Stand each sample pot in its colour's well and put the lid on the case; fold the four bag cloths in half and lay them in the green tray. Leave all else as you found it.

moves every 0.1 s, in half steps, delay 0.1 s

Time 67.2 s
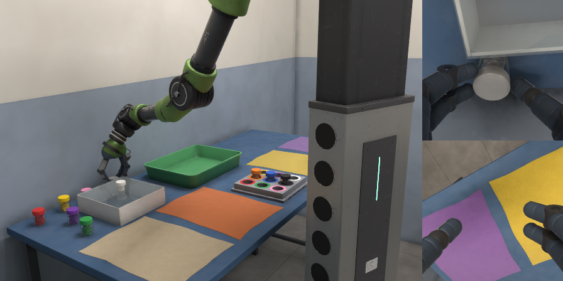C515 R635579669499600500415499447060t500461645i512538646m488538646e613553580 L408624604486598515428500431031t500525646i512478647m488476647e485540550

Lt500492498
hold
Lm500506499
Li500506499
hold
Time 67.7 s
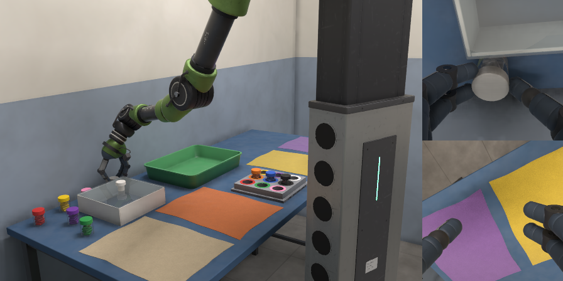C515 R635579669499600500415499447060t500461645i512538646m488538646e613553580 L408624604486598515428500431029t500523645i512478646m488476646e485540550

Lt500493498
hold
Lt500492498i500506498
Lm500507498
Li500507498
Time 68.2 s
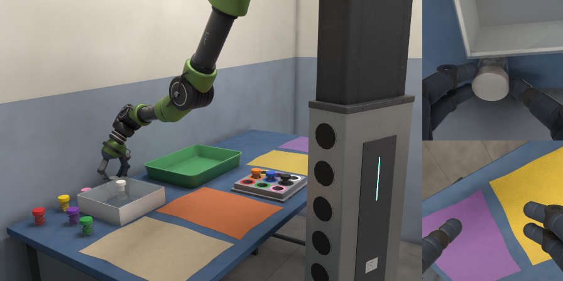C515 R635579669499600500415499447060t500461645i512538646m488538646e613553580 L408624604486598515428500431028t500523645i512478646m488476646e485540550

L499492498
L499474498
L500450497
L502424499
L507410499t500491497
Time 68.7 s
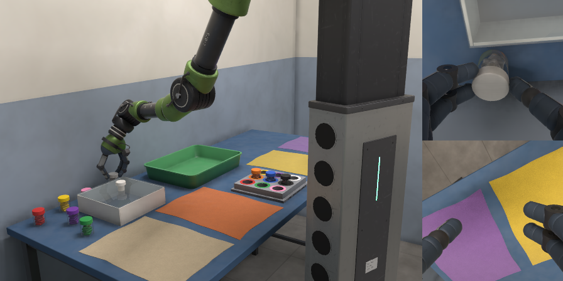C515 R635579669499600500415499447060t500461645i512538646m488538646e613553580 L408616604486598515428500431028t500523645i512478646m488477646e487542548

L520410500500504500500i500508498m500508498
L543428499500510500500
L572458497500518500500
L597480497500524500500
L610494497500528500500
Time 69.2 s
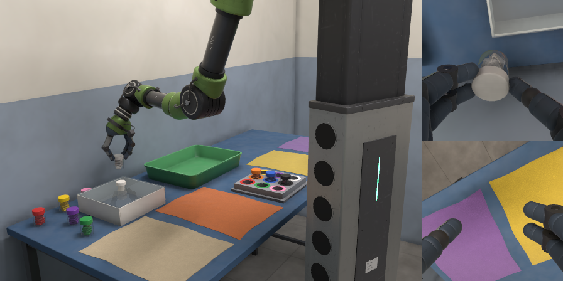C515 R635579669499600500415499447060t500461645i512538646m488538646e613553580 L416602604487598516423500436028t500523645i512478646m488477646e493546543

L616498498500530500500
L616500498500530500500
L616500498500530500500
L617500497500530500500
L617500497502530499500
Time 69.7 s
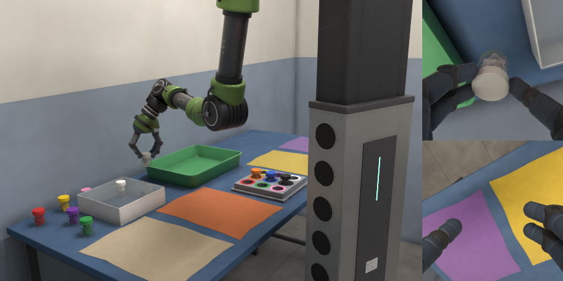C515 R635579669499600500415499447060t500461645i512538646m488538646e613553580 L444601604490598519410499457028t500523645i512478646m488477646e511552528

L616500498502528499500
L616500498502528499500
L616500498499530498500
L616502498499530498500
L616500498499530498500
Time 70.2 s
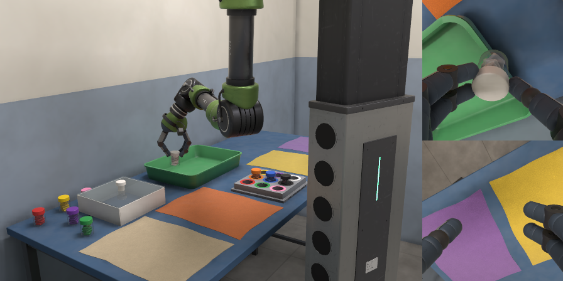C515 R635579669499600500415499447060t500461645i512538646m488538646e613553580 L470601604495598520402499478028t500523645i512478646m488477646e519554516

L616500498502530499500
L616500498502530499500
L617500499502530499500
L617500499500530497500
L617500499500530497500
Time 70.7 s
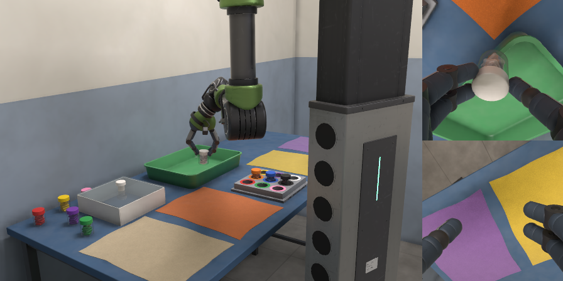C515 R635579669499600500415499447060t500461645i512538646m488538646e613553580 L493600604498598521400499498028t500523645i512478646m488477646e520553508

L616502498500528497500
L616500498502528499500
L616500498499530498500
L617500499499530498500
L615500501499530498500
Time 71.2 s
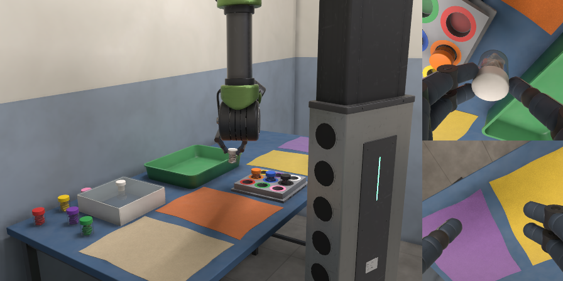C515 R635579669499600500415499447060t500461645i512538646m488538646e613553580 L518600604503598521402499520028t500523645i512478646m488477646e517553504

L617502499500530497500
L617500499500530497500
L617500499500530497500
L617500499502530499500
L615502501500530500500
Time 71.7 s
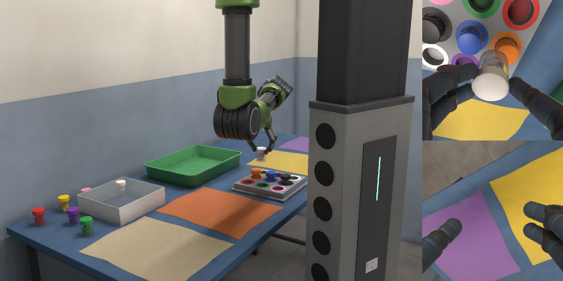C515 R635579669499600500415499447060t500461645i512538646m488538646e613553580 L547600604508598519410499544028t500523645i512478646m488477646e516553510

L615502501499528498500
L602512501499524498500
L580532498500518497500
L554550498500512497500
L532560498
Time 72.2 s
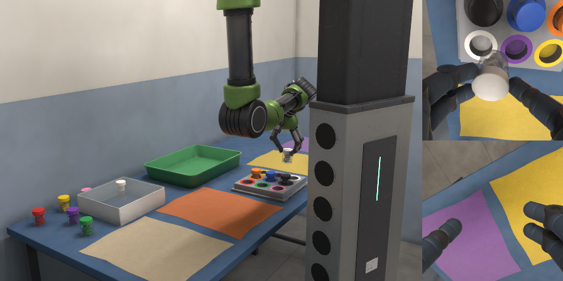C515 R635579669499600500415499447060t500461645i512538646m488538646e613553580 L567604604511598518418499558028t500522645i512478646m488477646e520554517

L517556499
L510548500
L506534498
hold
hold
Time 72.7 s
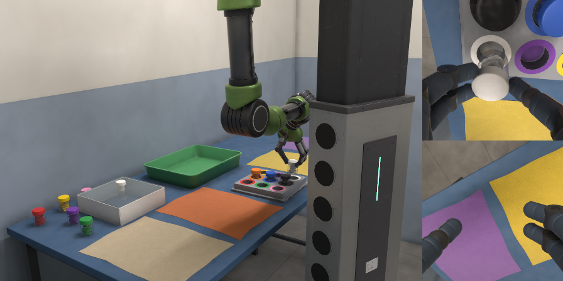C515 R635579669499600500415499447060t500461645i512538646m488538646e613553580 L570613604512598517419500559028t500522645i512478646m488477646e521554518

hold
hold
L499504498
L500508497498502501500
L500512497
L500512497
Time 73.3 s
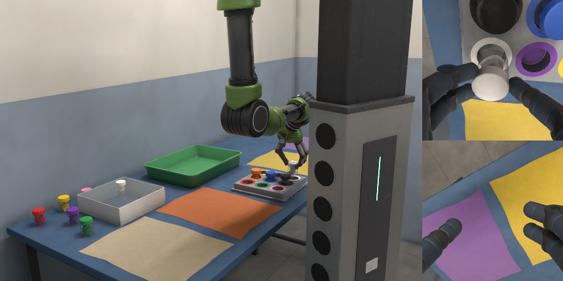C515 R635579669499600500415499447060t500461645i512538646m488538646e613553580 L570614603512598517419500559028t500522645i512478646m488477646e522554518

L500512497
L500514497
L500514497
L500514500
L500514500
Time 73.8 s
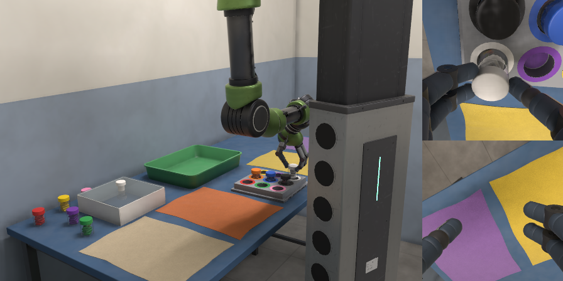C515 R635579669499600500415499447060t500461645i512538646m488538646e613553580 L570617603512598517420500559028t500523645i512478646m488477646e522554518

L499514498
L499516498t500492498i500509497
L499516498
L500514500
L500514500
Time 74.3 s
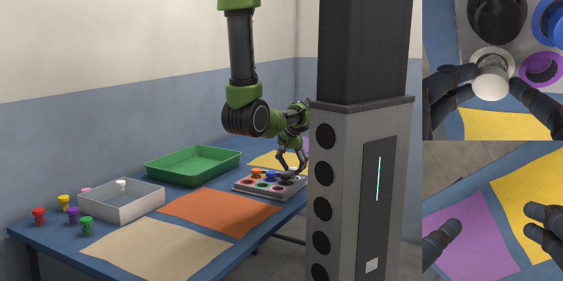C515 R635579669499600500415499447060t500461645i512538646m488538646e613553580 L570620603512598517420500559028t500523645i512479646m488477646e522553519

L500512500
L499510498
L499508498
hold
L499508498
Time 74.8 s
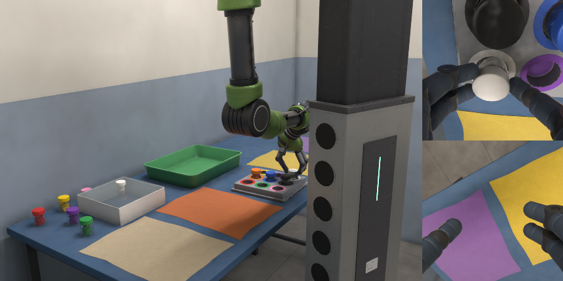C515 R635579669499600500415499447060t500461645i512538646m488538646e613553580 L570621603512598517420500559028t500523645i512479646m488477646e522553519

hold
L499502498
L500500497
hold
hold
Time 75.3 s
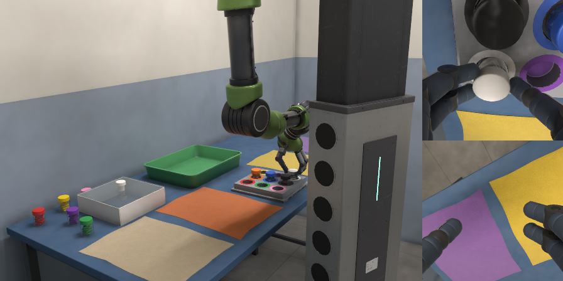C515 R635579669499600500415499447060t500461645i512538646m488538646e613553580 L570621603512598517420500559028t500523645i512479646m488477646e522554519

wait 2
Lt500494498i500505499m500504499
Lt500498500i500501500m500501500
Lt500501500i500499500m500499500
Lt500502500i500498500m500498500
Lt500503500i500497500m500496500
Lt500503500i500497500
Lm500498500
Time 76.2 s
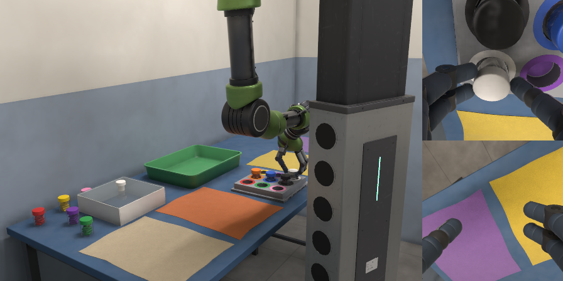C515 R635579669499600500415499447060t500461645i512538646m488538646e613553580 L570621603512598517420500559033t500526645i512477646m488475646e522553519

Li500497500
Lt500501500m500499500
hold
Lt500501500
Li500499500
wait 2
L500484500
L500464500
L499438498
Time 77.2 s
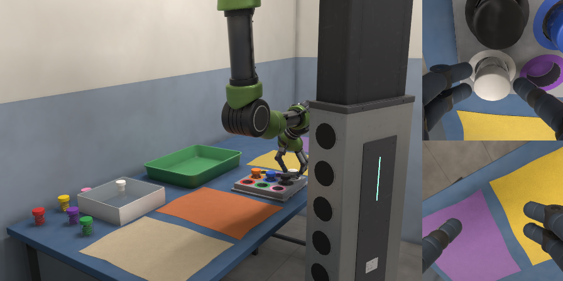C515 R635579669499600500415499447060t500461645i512538646m488538646e613553580 L570620603512598517420500559039t500529645i512472646m488472646e522553518

L492424496500498500500
L470428491500492500500
L445446485500488500500
L418468480500482500500
L400486477500476500500
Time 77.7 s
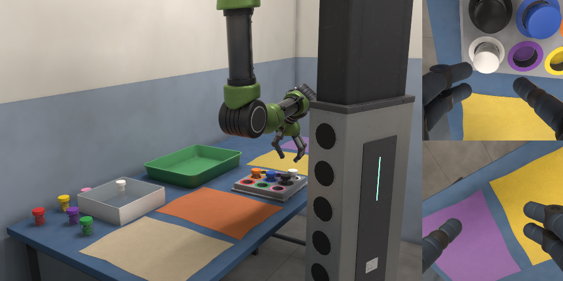C515 R635579669499600500415499447060t500461645i512538646m488538646e613553580 L564605602512598517417500555040t500529645i512472646m488472646e518554514

L389496476501474502500
L388500474501474502500
L388500474501474502500
L388498474500472500500
L386498472498472501500
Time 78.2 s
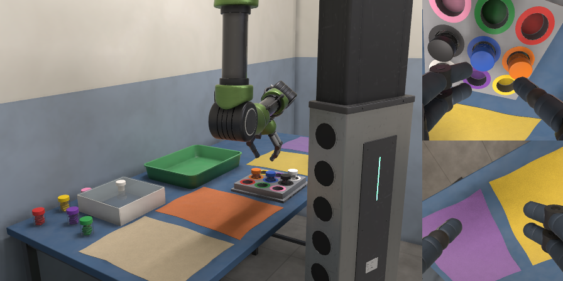C515 R635579669499600500415499447060t500461645i512538646m488538646e613553580 L540604597508598520408500538040t500529645i512472646m488472646e512552501

L385500474500472503500
L385500474500474503500
L388500474501474502500
L388500474501474502500
L388500474501472502500
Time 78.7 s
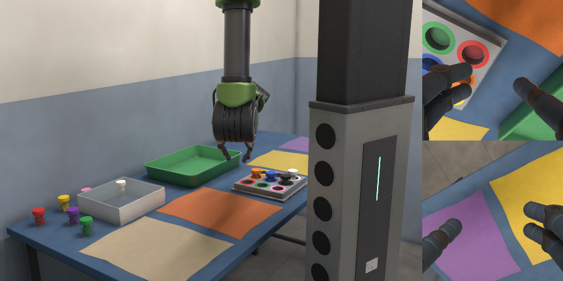C515 R635579669499600500415499447060t500461645i512538646m488538646e613553580 L514603591505598520402501519040t500529645i512472646m488472646e516550491

L386498475501472502500
L385500474500472503500
L386500475500474503500
L386500475500474503500
L386498475500474503500
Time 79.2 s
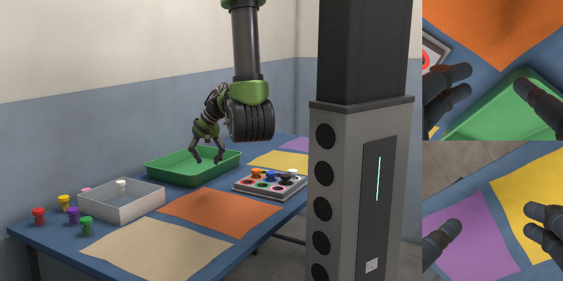C515 R635579669499600500415499447060t500461645i512538646m488538646e613553580 L492603586501598521400501500040t500529645i512472646m488472646e523550489

L386498475500472503500
L386500472500472503500
L388500471501474502500
L391500462498478501500
L393500452498482501500
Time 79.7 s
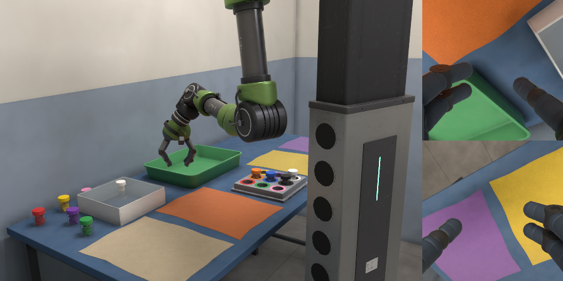C515 R635579669499600500415499447060t500461645i512538646m488538646e613553580 L467602580496598521402501480040t500529645i512472646m488472646e529551498

L397502444498486501500
L399502440500488503500
L400502438500488503500
L400500438500488503500
L400500438498488501500
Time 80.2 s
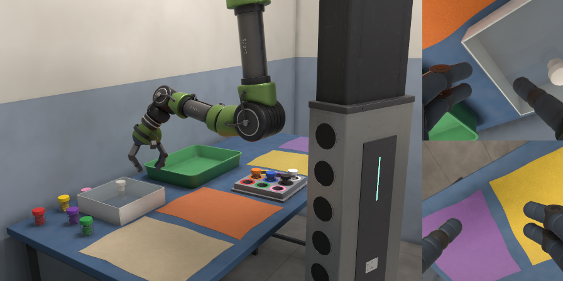C515 R635579669499600500415499447060t500461645i512538646m488538646e613553580 L442602567494598520405501469040t500529645i512472646m488472646e528553508

L400502438498488501500
L399502437498488501500
L401502436500488503500
L402500437500488503500
L402502437498488501500
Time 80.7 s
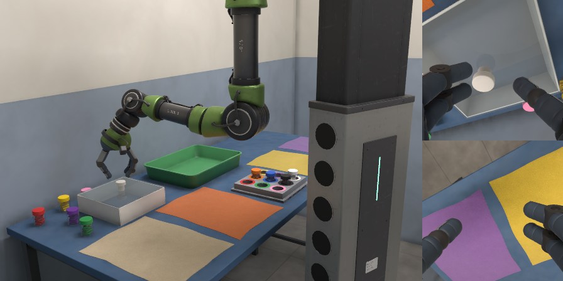C515 R635579669499600500415499447060t500461645i512538646m488538646e613553580 L420602554492598519408500460040t500529645i512472646m488472646e518554516

L403504439500488500500
L406508439500488500500
L419524449498490501500
L433540461498494501500
L449552474
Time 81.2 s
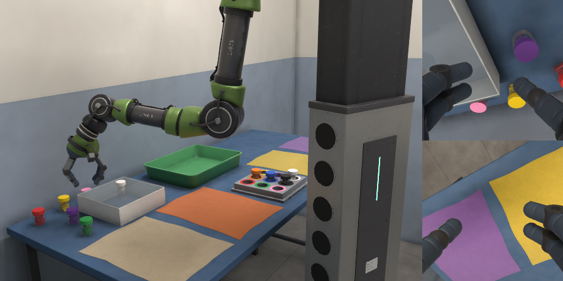C515 R635579669499600500415499447060t500461645i512538646m488538646e613553580 L400605541491598519412501453040t500529645i512472646m488472646e503552519

L462554481
L473548488
L483538491
L491522495
hold
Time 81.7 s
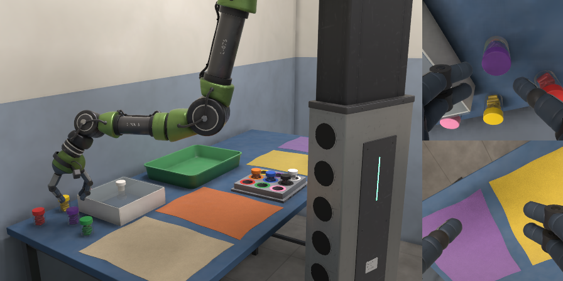C515 R635579669499600500415499447060t500461645i512538646m488538646e613553580 L393614538491598518412501452040t500529645i512472646m488472646e497551519

hold
L500502500
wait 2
Lt500504500i500496500m500496500
L502506499
L502510499t500503500
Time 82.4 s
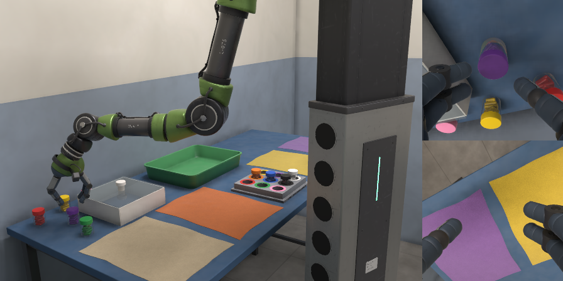C515 R635579669499600500415499447060t500461645i512538646m488538646e613553580 L392616538490598518412500452045t500532645i512470646m488470646e497551520

L502514499
L500514500
L500516500
L500516500
L502516499
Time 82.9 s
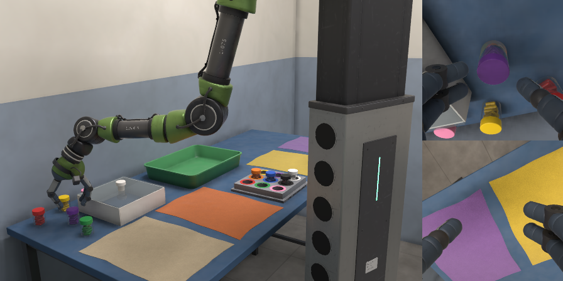C515 R635579669499600500415499447060t500461645i512538646m488538646e613553580 L392619538490598518412500452047t500533645i512469646m488468646e496551520

L502514499
L502514499
L500514500
L502516499
L502516499
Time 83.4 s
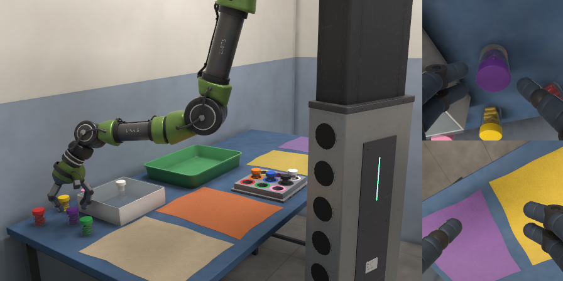C515 R635579669499600500415499447060t500461645i512538646m488538646e613553580 L392622538490598518412500452047t500533645i512469646m488468646e496551520

L502516499
hold
hold
L502502499500498500500
L502502499
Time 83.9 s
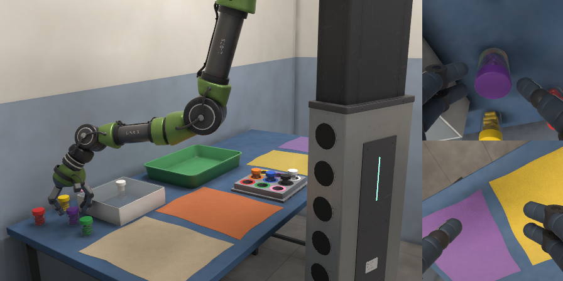C515 R635579669499600500415499447060t500461645i512538646m488538646e613553580 L392623538490598518412500452047t500533645i512469646m488468646e496551520

hold
hold
Lt500496500i500503500m500504500
Lt500495500i500504500m500505500
Lt500495500
Lt500495500i500504500m500505500
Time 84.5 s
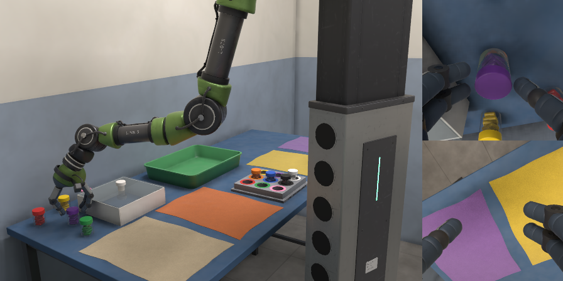C515 R635579669499600500415499447060t500461645i512538646m488538646e613553580 L392623538490598518413500451039t500528645i512472646m488472646e496551520

Lt500495500i500504500m500505500
Lt500495500i500504500
Lt500495500i500504500m500504500
Lt500501500i500504501m500499500
Lt500501500i500504501
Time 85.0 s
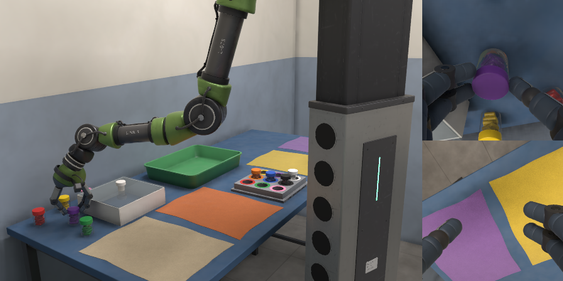C515 R635579669499600500415499447060t500461645i512538646m488538646e613553580 L392623538490598518413500451030t500524646i512476646m488476647e496551520

Lt500496499i500501500m500502500
Lt500491498i500502499m500506499
hold
Li500504498m500506498
Lt500493498i500505498m500507498
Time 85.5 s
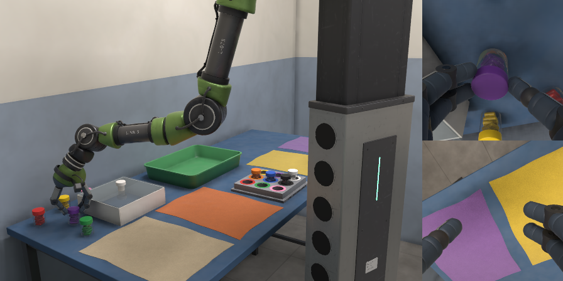C515 R635579669499600500415499447060t500461645i512538646m488538646e613553580 L392623538490598518413500451029t500522645i512477647m488476647e496551520

Lt500492497i500506498m500508498
hold
Lt500491497
hold
Lm500508498
Li500506499
Lm500509498
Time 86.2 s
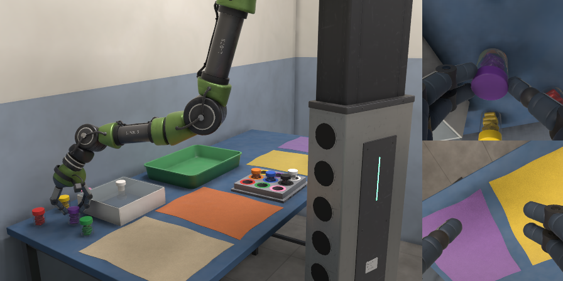C515 R635579669499600500415499447060t500461645i512538646m488538646e613553580 L392623538490598518413500451028t500522645i512477646m488476647e496551520

hold
L500498500i500507498
L500484500t500490498
L500464500t500490497
L502438499i500508498m500510497
